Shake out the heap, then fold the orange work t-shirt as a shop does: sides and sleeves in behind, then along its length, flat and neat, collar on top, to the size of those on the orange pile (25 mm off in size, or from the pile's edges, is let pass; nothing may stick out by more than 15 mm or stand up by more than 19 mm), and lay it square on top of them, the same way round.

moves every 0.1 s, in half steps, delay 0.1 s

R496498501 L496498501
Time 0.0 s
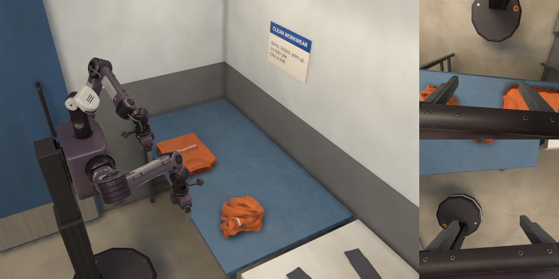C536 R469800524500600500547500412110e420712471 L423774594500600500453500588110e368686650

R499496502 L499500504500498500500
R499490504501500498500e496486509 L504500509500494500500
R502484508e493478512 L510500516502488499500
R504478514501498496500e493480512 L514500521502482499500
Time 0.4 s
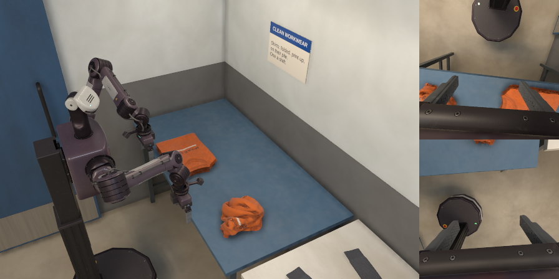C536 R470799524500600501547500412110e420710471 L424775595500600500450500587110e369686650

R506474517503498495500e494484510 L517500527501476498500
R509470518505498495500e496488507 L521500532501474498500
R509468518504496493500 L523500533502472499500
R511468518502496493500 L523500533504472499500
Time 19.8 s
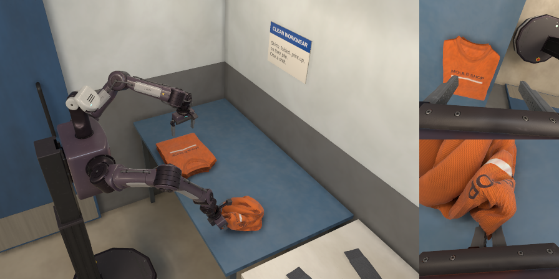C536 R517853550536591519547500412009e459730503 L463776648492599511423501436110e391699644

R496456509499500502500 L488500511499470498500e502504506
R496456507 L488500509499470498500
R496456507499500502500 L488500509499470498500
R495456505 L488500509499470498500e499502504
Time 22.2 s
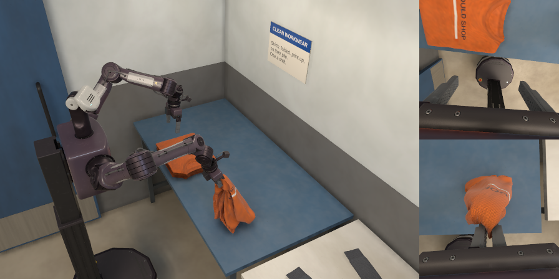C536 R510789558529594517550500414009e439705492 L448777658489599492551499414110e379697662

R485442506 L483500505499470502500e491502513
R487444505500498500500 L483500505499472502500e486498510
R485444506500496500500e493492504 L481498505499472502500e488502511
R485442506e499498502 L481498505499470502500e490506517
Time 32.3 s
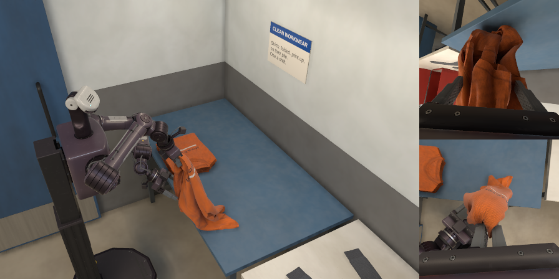C536 R466756555527594521561500421009e410702474 L464809568583553482521500598093e405769659

hold
hold
hold
hold
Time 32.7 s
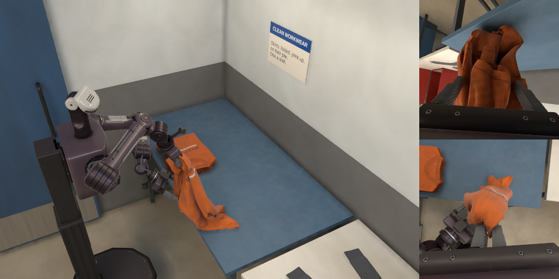C536 R465756555527594521561500421009e410702474 L464810568583553482521500598093e405768660

hold
L496498501
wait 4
L496498501500500500460
L496498501500500500460
L496498501499500498460
hold
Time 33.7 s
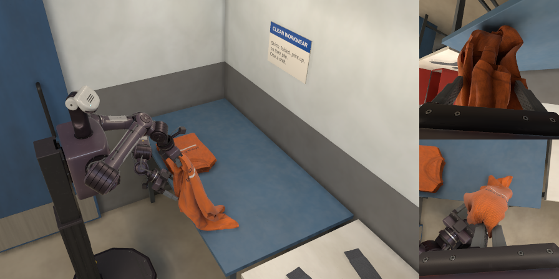C536 R466756555527594521561500421009e410702474 L464810568583553482521500598093e405768660

L498498501500500500460
L498498501500500500460
L496498501500500500490
L496498501500500500490
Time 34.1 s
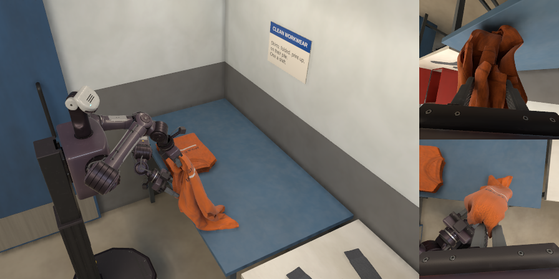C536 R466756555527594521561500421009e410702474 L464810568583553482521500598047e405768660

L496498501500500500490
L498498501500500500490e504490499
L498498501500500500490
L496498501500500500490
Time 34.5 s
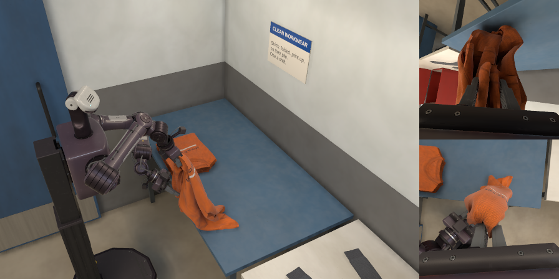C536 R466756555527594521561500421009e410702474 L463810568583553482521500598036e405768660

L496498501500500500490
L496498501500500500490
L496498501500500500490
L496498499499500498490
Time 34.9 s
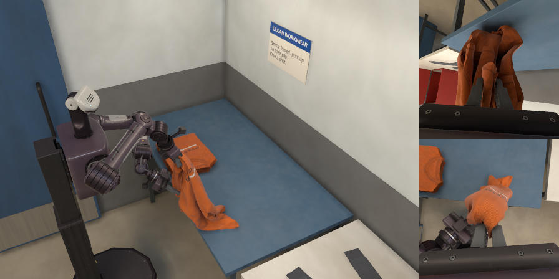C536 R466756555527594521561500421009e410702474 L464810568583553482521500598027e405767660

L498498501499500498490
L498498501500500500491
L496498501500500500491
L496498501500500500490
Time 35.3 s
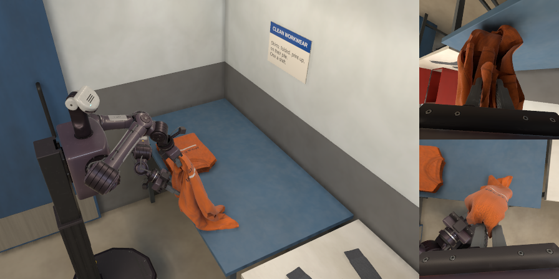C536 R466756555527594521561500421009e410702474 L464810568583553482521500598023e405767660

L498498501500500500490
L498498501500500500494
L496498501500500500495
L496498501500500500495
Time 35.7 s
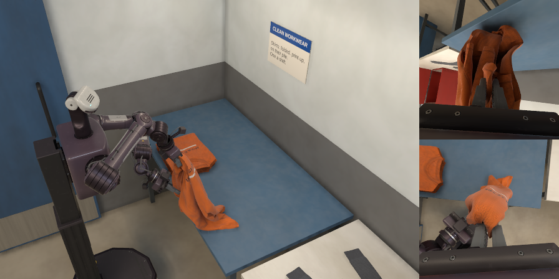C536 R466756555527594521561500421009e410702474 L464810568583553482521500598009e405767660

hold
hold
hold
hold
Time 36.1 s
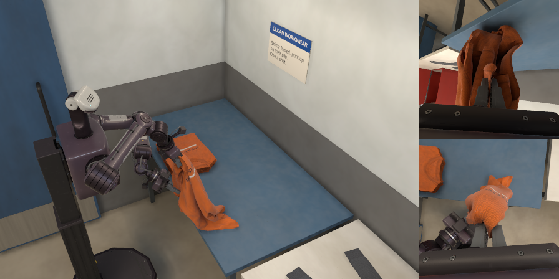C536 R466756555527594521561500421009e410702474 L464810568583553482521500598004e405767660

L496498501500500500490
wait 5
L491492506500504500500
L483486515501508504500
L475480523502512506500
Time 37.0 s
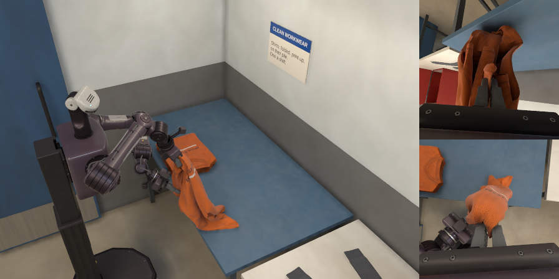C536 R466756555527594521561500421009e410702474 L463810568583553482522500598004e404767661

L469474531502516508500
L462468537504520509500e471474555
L457466542505524511500e462464560
L457462542505524513500e459468558
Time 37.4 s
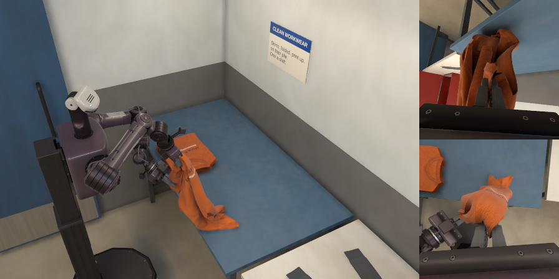C536 R465756555527594521561500421009e410702474 L457804575576558473534499594004e399764671

L459456542505524513500e456470555
L461450541507524513500
L461446539507522513500
L463442539507522513500
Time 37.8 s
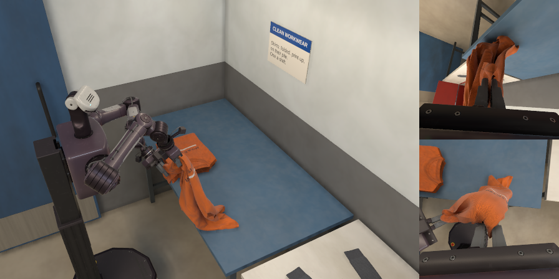C536 R465756555527594521561500421009e411702474 L448795584565567463551499586004e390756683

L463442541509522512500
R496496499 L464440538509522512500e463454526
R491496498 L465436534509522512500e459432523
R486498493500498500500 L470432528509522510500e457424517
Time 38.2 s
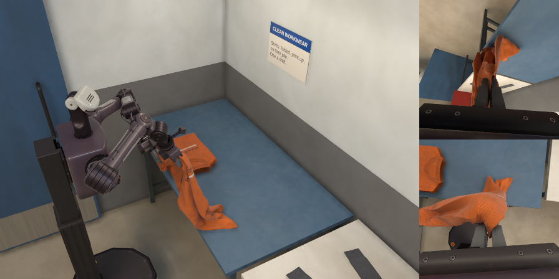C536 R465756555527594521561500421009e410703474 L440782593552575458564499577004e381747689

R482498488e484500496 L475428523506520507500e463436510
R484498488e479496497 L480432518506518507500e472450503
R485496491e481496499 L482442517505514505500e473452499
R488498495 L487458514503510503500e479466499
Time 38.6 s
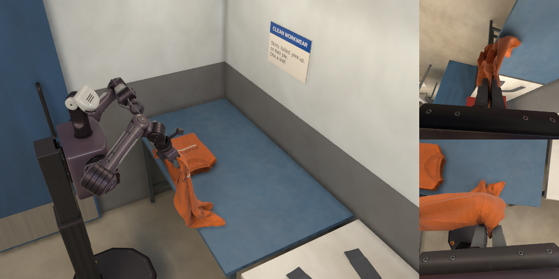C536 R463756552527594521562500421009e407703472 L435767598540580455575499566004e373732691

R491498496 L490470511502508501500e489482499
L493484506e498494499
Le499496498
hold
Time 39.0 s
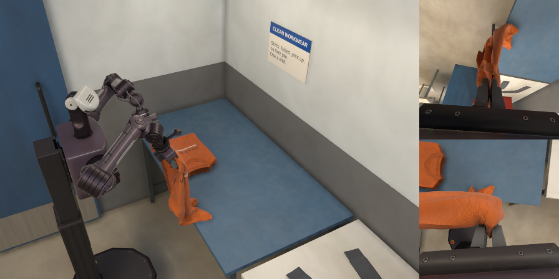C536 R461756551527594521562500421009e405704471 L433760601536582455579499562004e370727691

hold
hold
hold
hold
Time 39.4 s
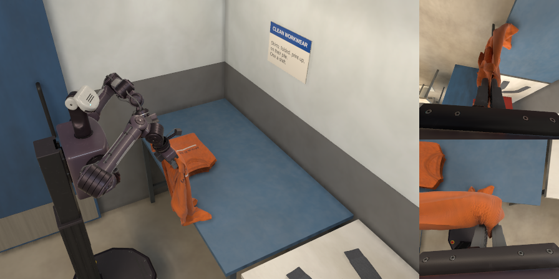C536 R461756551527594521562500421009e405704471 L433760600536582455579499562004e370726691

hold
hold
hold
hold
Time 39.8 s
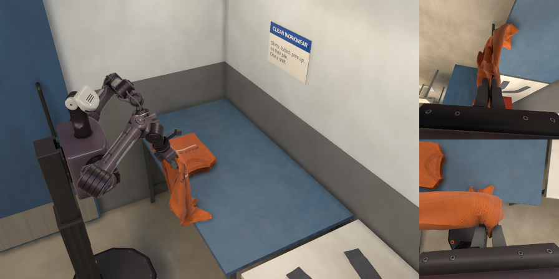C536 R461756551527594521562500421009e405704471 L433760600536582455579499562004e370727691

hold
hold
hold
hold
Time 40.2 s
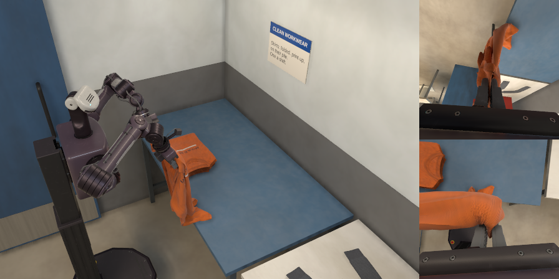C536 R461756551527594521562500421009e405704471 L433760600536582455579499562004e370727691

R496494501 L498496501
R496486501e501486504 L498488501e502490499
R496476501e501474504 L496478501e502478499
R496466501e503464503 L496466499e500468500
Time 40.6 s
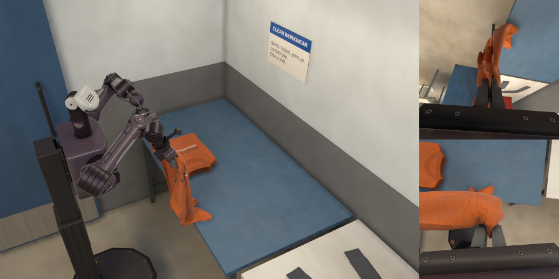C536 R461755552527594521562500421009e405703471 L433759600536582455579499562004e370726691

R496458499e503458503 L496458499e500460500
R496448499e499452504 L496448501e501454498
R496444501e498450507 L496444501e501454498
R496450501e502454506 L496450501e501456498
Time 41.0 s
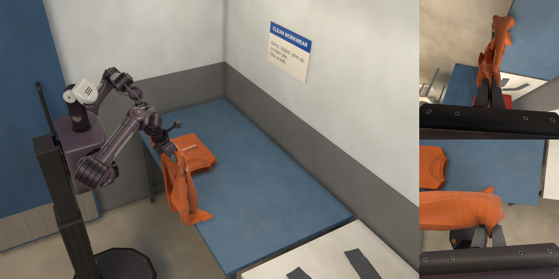C536 R461746551527594521562500421009e405694471 L433750600536582455579499562004e370717691

R498458501e503456503 L496458501e500460500
R498460501e503456503 L498460501e500460500
R496458499e503456503 L498458501e502460499
R496456499e502456501 L496456501e502458499
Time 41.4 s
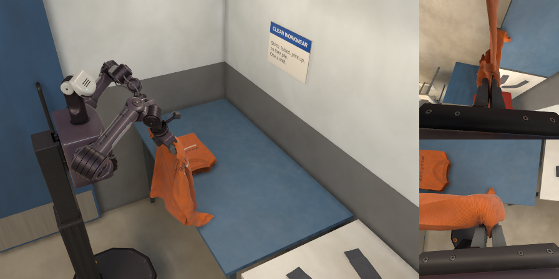C536 R461736552527594521562500421009e404684472 L433740600536582455579499562004e370707691

R496456501e505456503 L496456499e500458500
R496456501e505456503 L496458499e500458500
R496454501e503456503 L496456501e502458499
R496456501e503456503 L496458501e502460499
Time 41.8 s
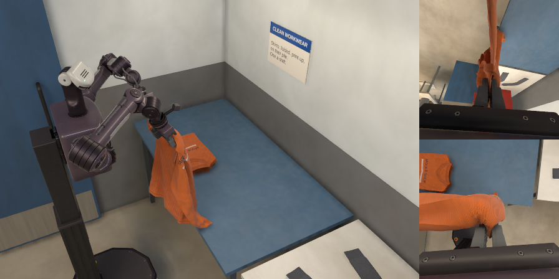C536 R461726552527594521562500421009e405675472 L433730600536582455579499562004e370697691

R496458499e503456503 L496458501e500460500
R498458499e503456503 L496458501e500458500
R496456501e503456503 L496456501e500458500
R496456501e503456503 L496458501e502460499
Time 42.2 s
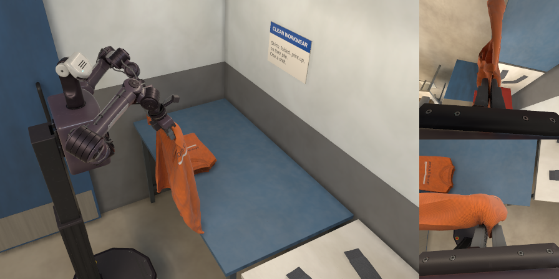C536 R461717551527594521562500421009e405665472 L433721600536582455579499562004e370688691

R496464501e504458501 L496464501e502462499
R496474501e506466500 L496474501e501470502
R496486501e506482500 L496486501e500484500
hold
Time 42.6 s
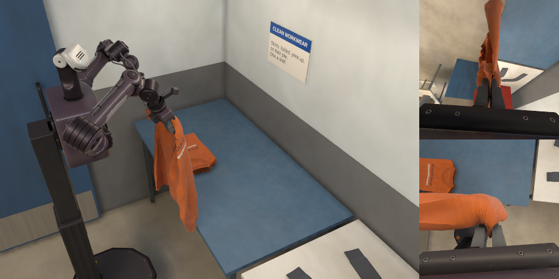C536 R461709552527594521562500421009e405657471 L433713600536582455579499562004e370680691

hold
hold
hold
R496496499
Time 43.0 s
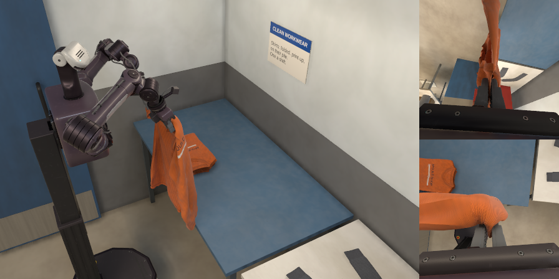C536 R461709552527594521562500421009e405656471 L433713600536582455579499562004e370679691

hold
hold
R496496501
R495496503 L495498503 B500498500
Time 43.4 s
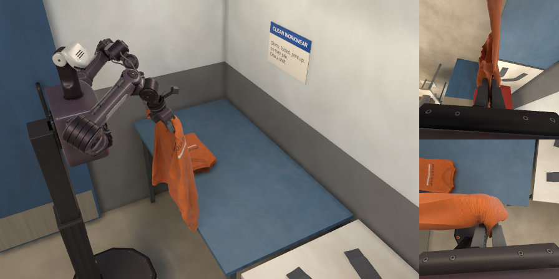C536 R461709551527594521562500421009e405656471 L433713600536582455579499562004e370679691

R494498508 L493498506 B500497500
R492498508 L492498508 B500495500
R490498509 L492498510 B500494500
R490498511 L490498511 B500493500
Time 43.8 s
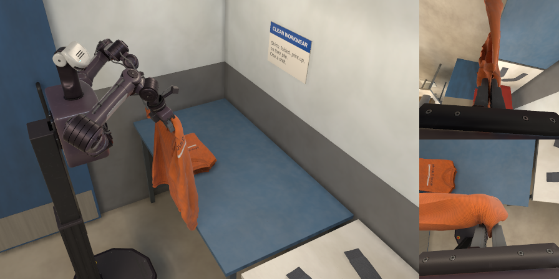C536 R461708552527594521562500421009e406656471 L433713601536581455579499562004e369680691

R489498513 L489498513 B500492500
R488498518 L488498518 B500490500
R487498520 L487498520 B500489501
R485498521 L487498520501502502500 B500488501
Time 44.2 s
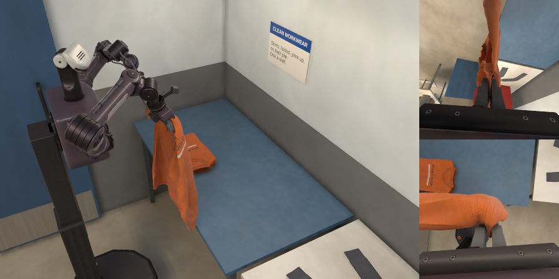C536 R461708552527594521562500421009e408654469 L433713601536581455579499562004e368681690

R485498521 L485498521 B500487500
R485498522 L483500523500500500500 B500486500
R484498525 L484500525 B500486500
R482498525 L484498525 B500485500
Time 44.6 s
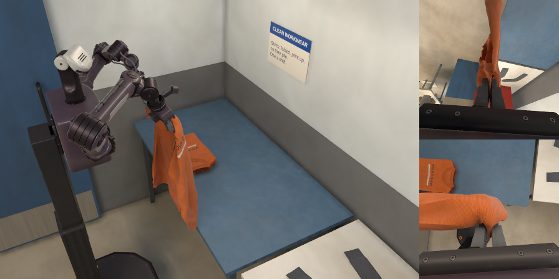C536 R461709552527594521562500421009e412651467 L433713601536582455579500562004e365683687

R482498527 L482498525 B500484500
R484498527 L482498527 B500484501
R484498527 L482498527 B500484501
R482498527 L482500527 B500484500
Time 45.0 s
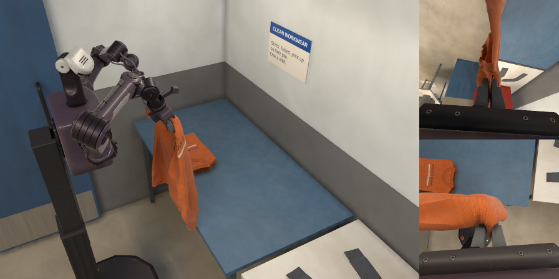C536 R461709552527594521562500421009e416648464 L433713601536582455579500562004e362685683

R480498528 L482500527 B500484500
R482498527 L482498527 B500484500
R482498525 L482498525 B500484501
R484498525 L484498525 B500484501
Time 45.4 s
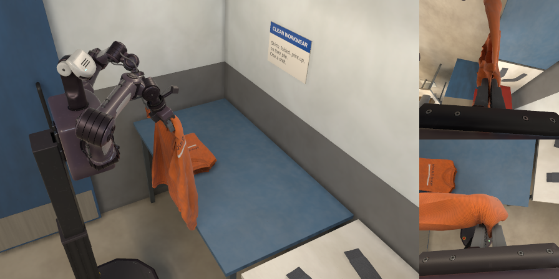C536 R461709552527594521562500421009e420645462 L433713601536582455579500562004e358687678

R484498525 L484498525 B500485500
R483498523 L483498523 B500486500
R485498521 L485500521e473502501 B500487500
R487498520 L485500521 B500487500
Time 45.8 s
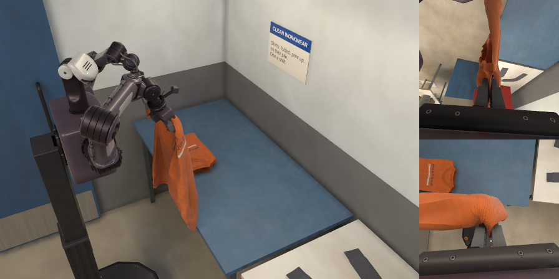C536 R461709552527594521562500422009e424642461 L433713601536582455578500562004e355689673

R487498520e522496519 L487498520 B500488500
R488498518e542504518 L488498516 B500490501
R489498515e550508516 L491498513 B500491501
R491498513e546508517 L491498513 B500491500
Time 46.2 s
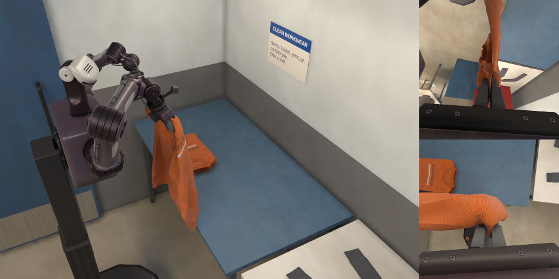C536 R461708552527594521562500422009e431641460 L433713601536582455578500562004e351690669

R492500510e539508517 L490500511 B500493500
R491500506e531508515 L492500508 B500495500
R491498504e523506510 L493498506 B500496500
R493496504e515502509 L493498504 B500497500
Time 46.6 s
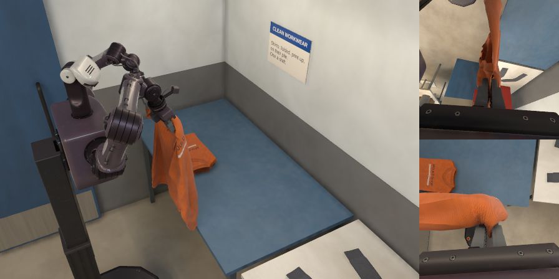C536 R462709552527594521562500422009e441643460 L433713601536582455578500562004e350691666

Re510500506
hold
hold
hold
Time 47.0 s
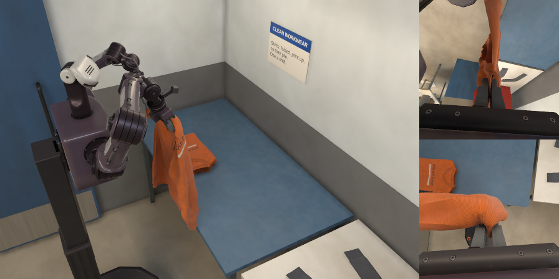C536 R461708552527594521562500422009e444643461 L433713601536582455578500562004e350691665

hold
R497500497 L497500497
R497506497e501508502 L497506497e502508499
R497516497e501518502 L499516496e504518501
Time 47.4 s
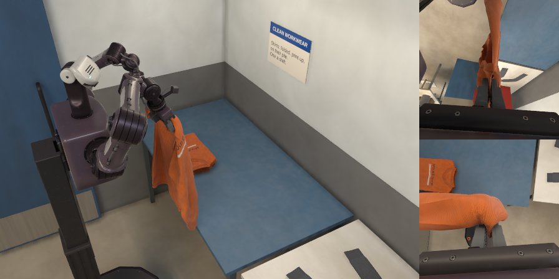C536 R461709552527594521562500422009e443643461 L433713601536582455578500562004e350691665

R499524498e501528502 L499526498e504528501
R499532498e502536501 L498534499e502536499
R499542498e502540501 L498540499e500542500
R497550497e504542501 L497548497e500544500
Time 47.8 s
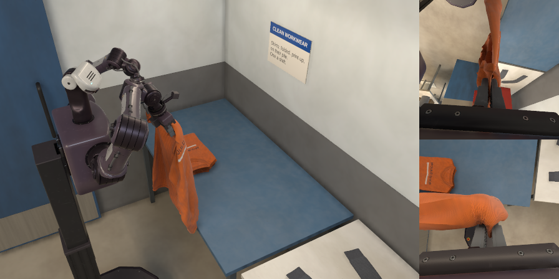C536 R461716552527594521562500422009e444649461 L433720601536582455578500562004e350697665

R497546497e504542501 L499546496e500542500
R497542497e502542501 L499544496e502542499
R497540497e502540501 L497540497e502542501
R497536497e501538502 L497536497e502538501
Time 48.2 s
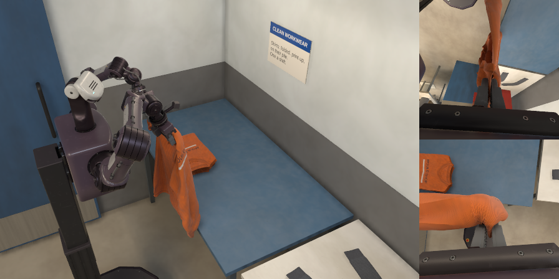C536 R461726552527594521562500422009e444659461 L433731601536582455578500562004e349707665

R498536499e501538502 L498536499e502538499
R499536498e501540502 L499536498e504538501
R499538498e502540501 L499538498e504540501
R497538497e501540502 L497538497e502540501
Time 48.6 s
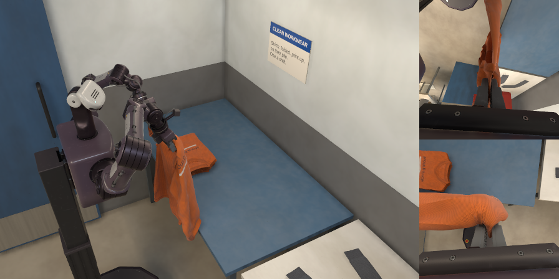C536 R461735552527594521562500422009e444668461 L433740601536582455578500562004e349716665

R497540497e501540502 L497540497e502540499
R497536497e501540502 L497538497e502540499
R499538498e502540501 L497538497e502540501
R499540498e502540501 L499538498e502540501
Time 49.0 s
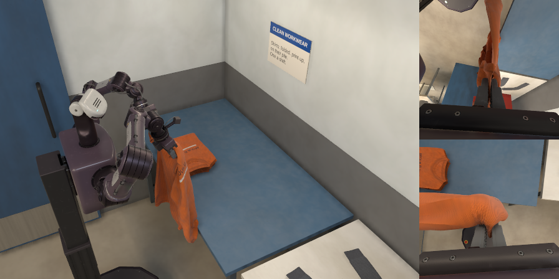C536 R461744552527594521562500422009e444677461 L433749601536582455578500562004e349725665

R497540497e502540501 L499540498e502540499
R497538497e501540502 L499538496e502540499
R499536498e501540502 L497536497e504540501
R499538498e501540502 L497538497e504540501
